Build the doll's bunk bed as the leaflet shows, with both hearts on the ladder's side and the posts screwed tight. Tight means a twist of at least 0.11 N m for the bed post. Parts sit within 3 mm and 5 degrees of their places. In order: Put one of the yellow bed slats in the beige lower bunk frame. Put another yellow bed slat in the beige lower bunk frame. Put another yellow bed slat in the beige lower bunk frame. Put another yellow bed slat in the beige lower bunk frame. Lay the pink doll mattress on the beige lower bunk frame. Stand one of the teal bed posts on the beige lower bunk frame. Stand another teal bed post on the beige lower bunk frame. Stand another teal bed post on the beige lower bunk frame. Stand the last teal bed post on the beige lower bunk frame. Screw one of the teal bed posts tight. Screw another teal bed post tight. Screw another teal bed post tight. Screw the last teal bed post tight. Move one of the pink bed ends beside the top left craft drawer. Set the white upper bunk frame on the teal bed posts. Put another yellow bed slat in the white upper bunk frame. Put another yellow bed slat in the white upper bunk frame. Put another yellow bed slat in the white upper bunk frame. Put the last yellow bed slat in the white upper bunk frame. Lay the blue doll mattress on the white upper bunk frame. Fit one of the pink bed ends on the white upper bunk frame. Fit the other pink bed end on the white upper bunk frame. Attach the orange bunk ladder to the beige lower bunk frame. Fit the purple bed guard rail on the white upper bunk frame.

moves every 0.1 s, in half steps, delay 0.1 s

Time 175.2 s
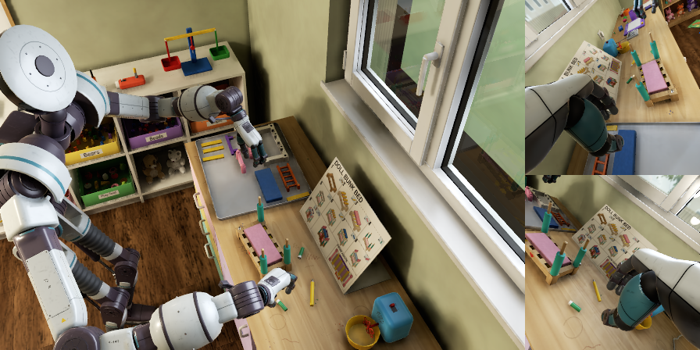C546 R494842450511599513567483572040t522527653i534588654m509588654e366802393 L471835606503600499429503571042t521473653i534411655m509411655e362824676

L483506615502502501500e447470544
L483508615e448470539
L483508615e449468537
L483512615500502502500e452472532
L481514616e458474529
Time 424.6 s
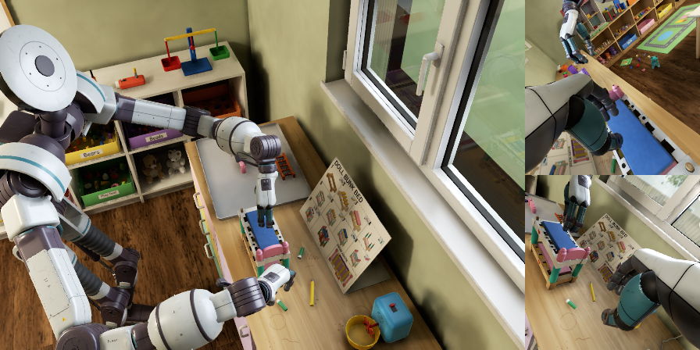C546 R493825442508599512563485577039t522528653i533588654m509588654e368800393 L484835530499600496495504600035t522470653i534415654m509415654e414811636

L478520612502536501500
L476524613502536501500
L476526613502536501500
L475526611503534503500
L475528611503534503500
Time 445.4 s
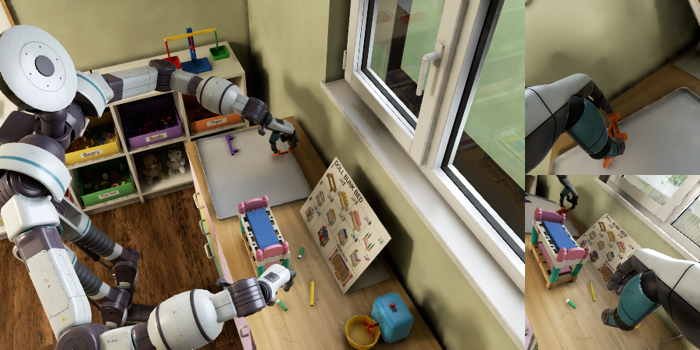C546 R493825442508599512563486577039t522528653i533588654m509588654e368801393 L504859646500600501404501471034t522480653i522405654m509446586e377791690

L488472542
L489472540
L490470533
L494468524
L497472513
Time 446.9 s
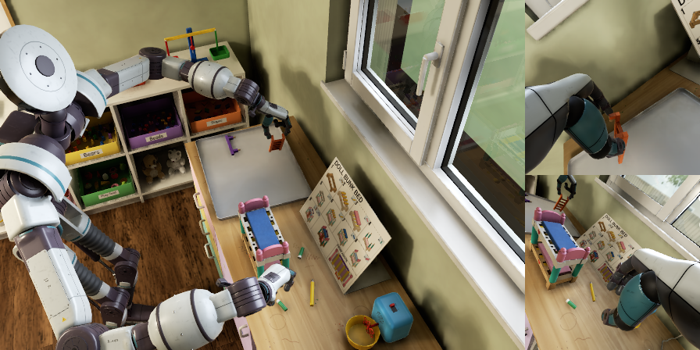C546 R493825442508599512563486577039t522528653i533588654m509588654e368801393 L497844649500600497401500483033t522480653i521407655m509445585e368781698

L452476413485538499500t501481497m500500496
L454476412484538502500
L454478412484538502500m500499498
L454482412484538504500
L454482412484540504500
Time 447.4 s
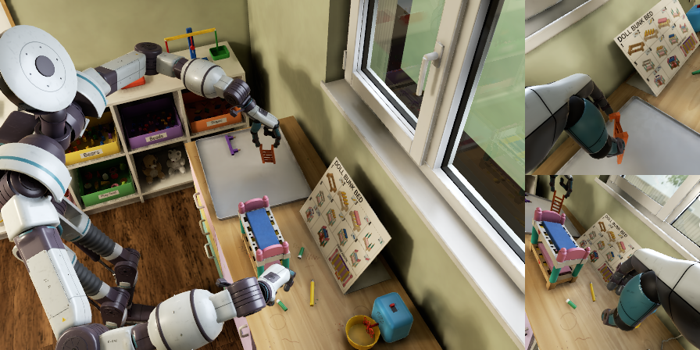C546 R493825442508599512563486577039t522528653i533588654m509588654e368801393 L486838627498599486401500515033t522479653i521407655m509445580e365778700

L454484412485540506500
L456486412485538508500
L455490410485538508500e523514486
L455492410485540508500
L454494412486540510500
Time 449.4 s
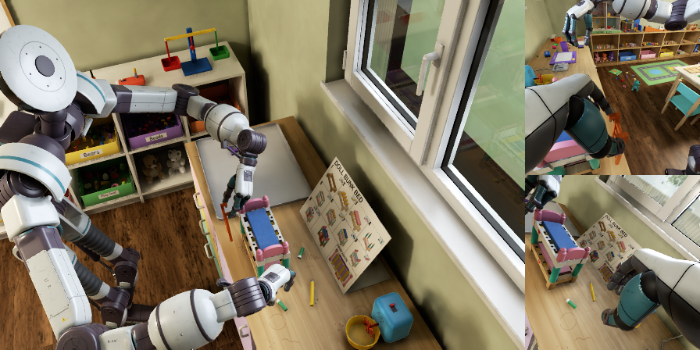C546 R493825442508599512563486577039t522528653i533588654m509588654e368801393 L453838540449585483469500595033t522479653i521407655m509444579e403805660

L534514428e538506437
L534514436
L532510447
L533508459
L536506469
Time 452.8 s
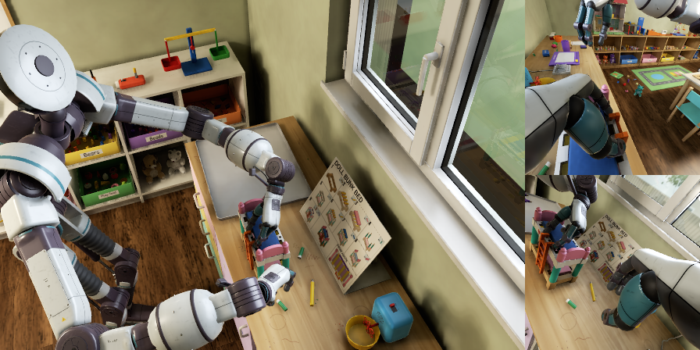C546 R493825442508599512563486577039t522528653i533588654m509588654e368800393 L474847517445582482469501595036t523481653i521404655m509444579e418809629

Lt499508500i500494500m500500507
Lt499504500m500500507
Lt499500500m500500507
Li500501500m500501506
L500490500m500501505
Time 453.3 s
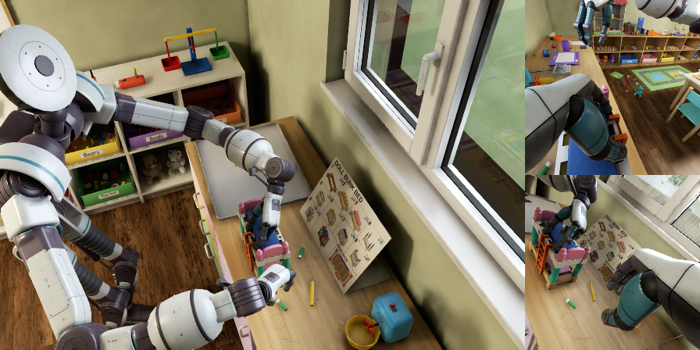C546 R493825442508599512563486577039t522528653i533588654m509588654e368800393 L474847517445582482469501595047t522488653i521397655m509445588e418809629

L500470500
L500448500e513476511
L500436500t500499500e515470511
L500442500
L502454500
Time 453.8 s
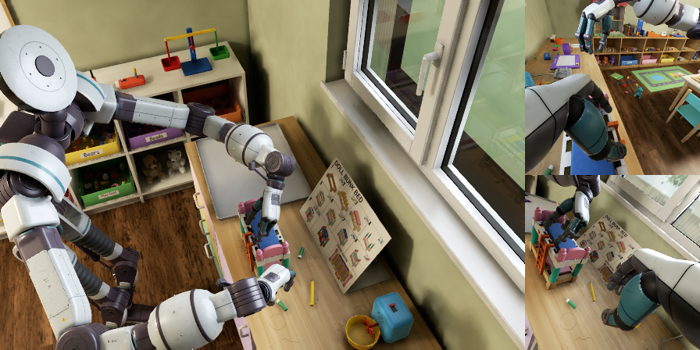C546 R493825442508599512563486577039t522528653i533588654m509588654e368801393 L474839517445582482470501595045t521487653i521398655m509446593e420805631

L500476500
L500490500
L500496500
hold
hold
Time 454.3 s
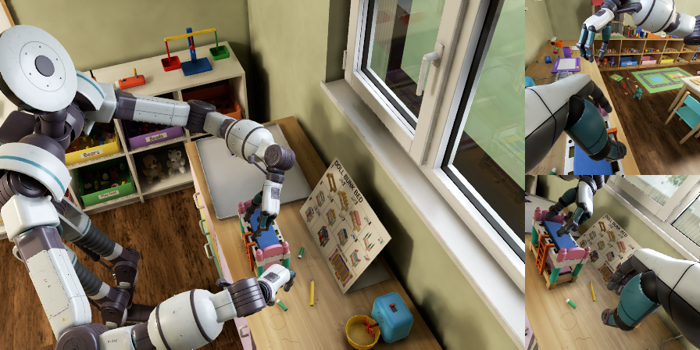C546 R493825442508599512563486577039t522528653i533588654m509588654e368801393 L474832516445582482469501595044t521487653i521398655m509446593e421803631

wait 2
Lt500502500i500496500
Lt500511501i500487500
Lt500520500i500478499
Lt501522499i501478498
Lt501517498i501486498
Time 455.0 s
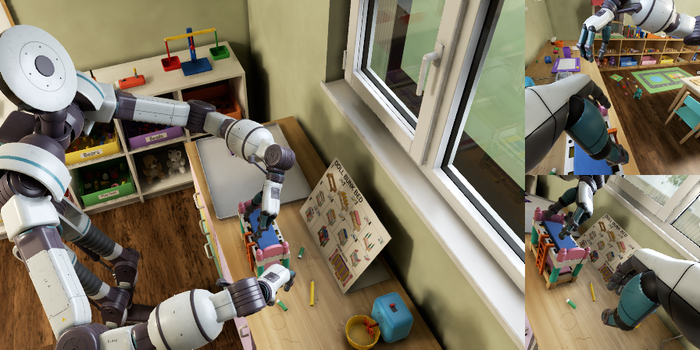C546 R493825442508599512563486577039t522528653i533588654m509588654e368800393 L474832516445582482469501595068t521501654i521380655m509446593e421803631

Lt500509498
hold
hold
L495500530501508498500t500498501i500502501
L488498562501516494500t500494501i499505501
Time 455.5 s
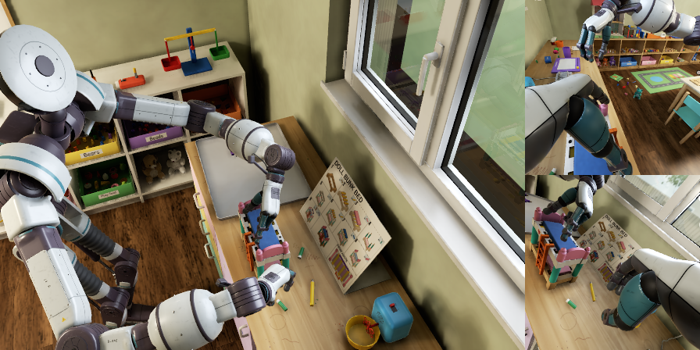C546 R493825442508599512563486577039t522528653i533588654m509588654e368800393 L474832517445582482470501595084t521514652i522372653m509446593e421803631

L486498594500524490500t500491501i499508501
L481498608499530488500t500489501i500509500e481484558
L479498616501534487500t500489501i500510500e480480560
L479498616502534489500i500510500e478480561
L479500616500534490500t500496499i500510500e475484558
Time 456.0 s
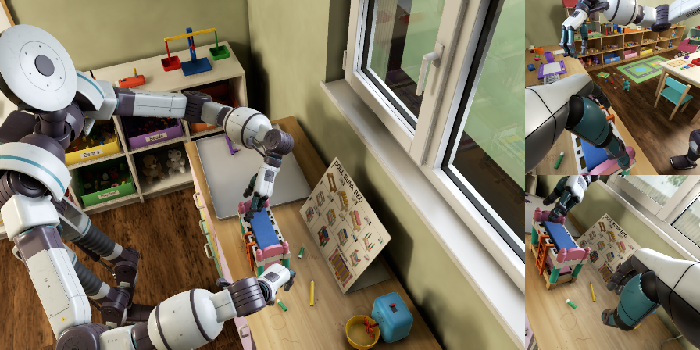C546 R493825442508599512563485577039t522528653i533588654m509588654e368800393 L470831542451587494492503600063t522500656i521386654m509446593e417800644

L479502616498534490500t500498498i500511496e473486558
L479508616498532490500t500495499i501511491e470486555
L478520614498532490500t500492500i502510486e468490553
L477530610498532490500t500492499i503509485
L477542609496532491500t500490493i502509490
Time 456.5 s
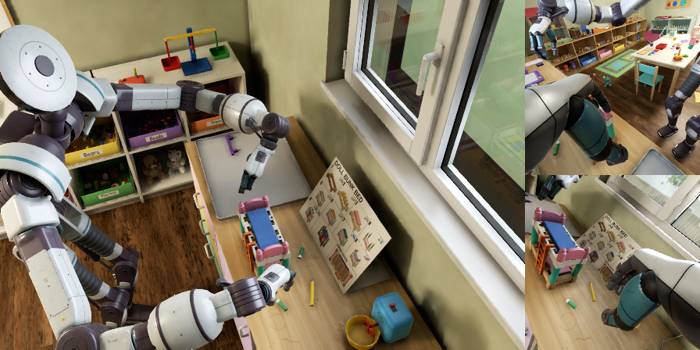C546 R493825442508599512563485577039t522528653i533588654m509588654e368800393 L464834570460592503520505598046t522492653i523404643m509446593e409797658

L478548606496530491500t502489485i502509495
L479550608496530491500t502489481i501510498
L479552608496530491500t502491486i501506499e461494544
L477554609496530491500t500491493i500504500e461492542
L476552607494530491500t500490498e460492540
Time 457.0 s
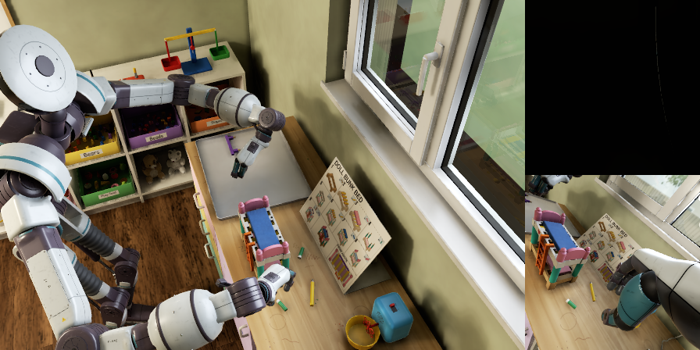C546 R493825442508599512563486577039t522528653i533588654m509588654e368801393 L459846597470595508544507589023t524475634i526417635m509446593e399797670

L476552607494530493500e462494538
L476552607494530493500t500497500e463494536
L476554607494530493500t500499500e463494534
L479550608492530492500t500499500e462490532
L477552609492530494500t500501499i500502499e464490529
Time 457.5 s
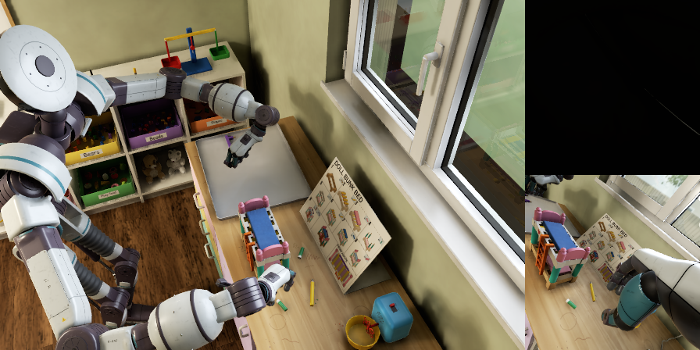C546 R493825442508599512563485577039t522528653i533588654m509588654e368801393 L453858623478597508566508575015t524467633i526418635m509446593e389795680

L476552607492530494500t501497499i501504499m500500497e467492526
L477554609492530494500t500499500i500499500m499500500e469492526
L477554609491530496500i500498501m500500501e471492524
L477552610491530496500
L477552610491530496500
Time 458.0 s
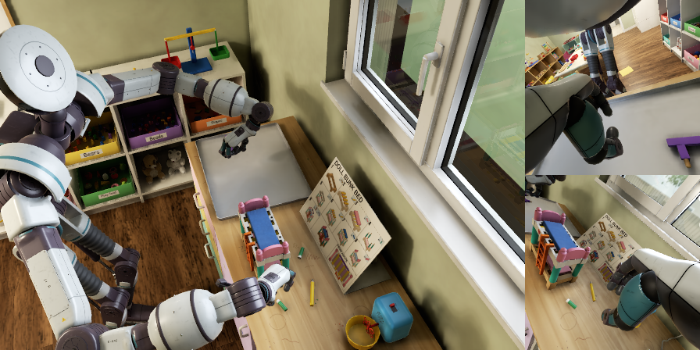C546 R493825442508599512563486577039t522528653i533588654m509588654e368801393 L448871650485599503583511555013t524465633i526418635m508446593e381793687

L479550608491530496500
L481546601491528496500
L483542591493524498500
L486532569496518499500
L490522544498512499500
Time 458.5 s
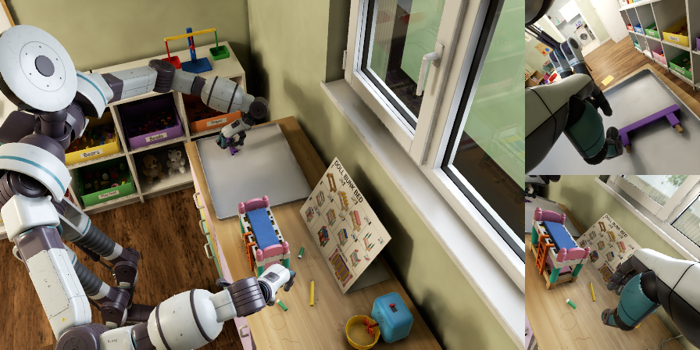C546 R493825442508599512563486577039t522528653i533588654m509588654e368801393 L442882675487599497593513534013t524466633i526418636m509446593e376793690

L497510521500508498500
hold
hold
hold
L499518502502500500500
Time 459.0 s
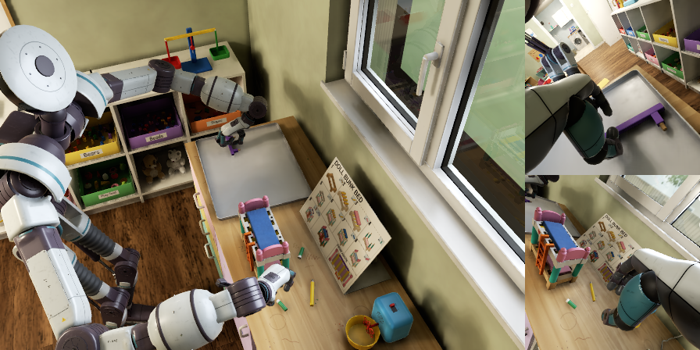C546 R493825442508599512563486577039t522528653i533588654m509588654e368801393 L442884679488599497595512529013t524466633i526418636m509446593e375793690

L497534505
L497544505502502501500
L499536504e510508489
L499524502
L498512500
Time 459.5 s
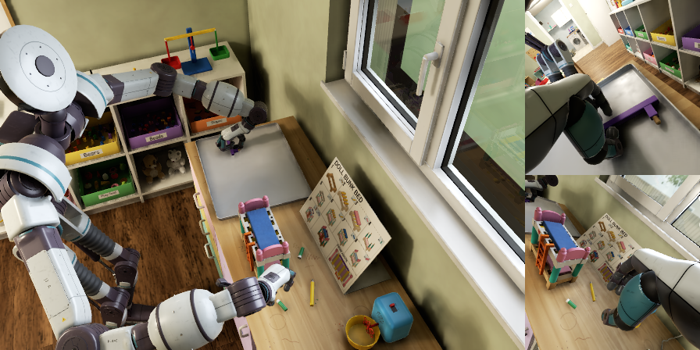C546 R493825442508599512563486577039t522528653i533588654m509588654e368801393 L441892680487599498595513529013t524465632i526418636m509446593e377796688

L498510500
Lt500501502
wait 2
Lt500498502i500504500
Lt500497502i500505500
Li500506500
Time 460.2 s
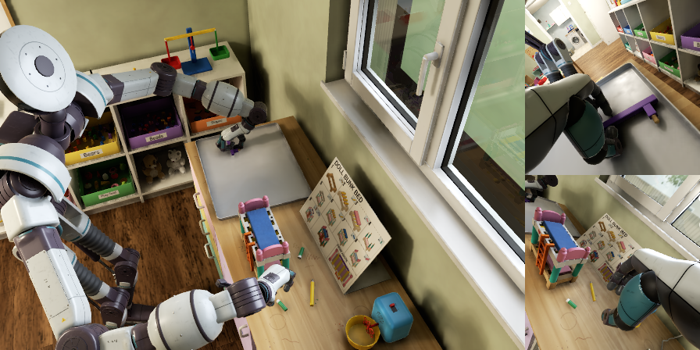C546 R492825441508599512563486577039t522528653i533588654m509588654e368801393 L441892680488599499595511529011t524464632i526419636m509446593e377795688

L498508499i501506500
Lt501499501i501506500
Li501506500
Lt501498501i501506500
Lt500502501i500501499
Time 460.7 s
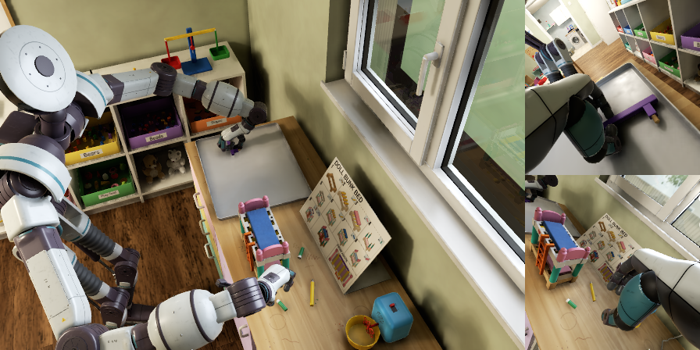C546 R492825442508599512563486577039t522528653i533588654m509588654e368801393 L441892680488599499595512529003t524460632i527428636m509446593e377795688

Lt500499500i500502498m500500498
Lt501496499i501505497m500501496
Lt501493498i501507496
Lm500500496
R496498515502498500500 Lt501493499i501507497m500500496
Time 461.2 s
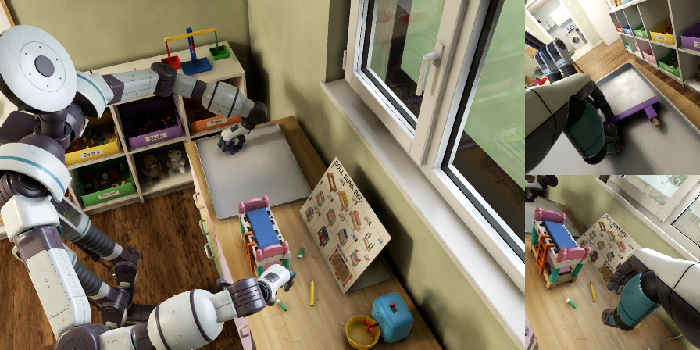C546 R493825442508599512563486577039t522528653i533588654m509588654e368801393 L441892680488599499595512529001t524460631i527430635m509447590e377795688

R490494544503492497500 Lm500500496
R481492575507488494500 L498496499m500500496
R478490596509484494500 L500482498m500500496
R474490605511484493500 L504464491499496502500
R473488608511482493500 L509446477497490505500m500500496
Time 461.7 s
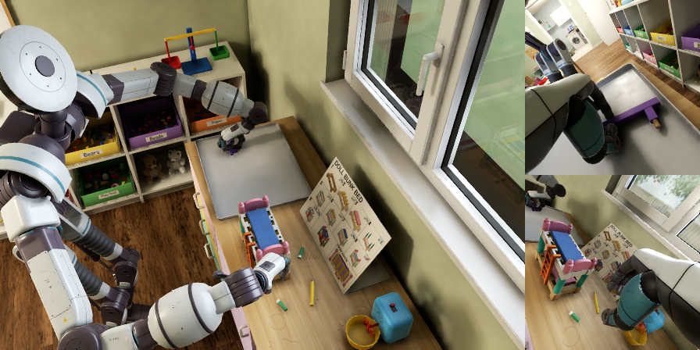C546 R489824454510598517557481580039t522528653i533588654m509588654e368804395 L441891680488599499595512529001t524459632i527430635m509446584e377795688

R471492608513482495500 L516442457495482512500
R471494610513482495500 L524444437494474518500e535490483
R474496611513482495500 L532448418491466521500t502493497m500498498e550484478
R474496611513482495500 L538446411489462523500e551486473
R474498611513480495500 L539444406485460524500e542500471
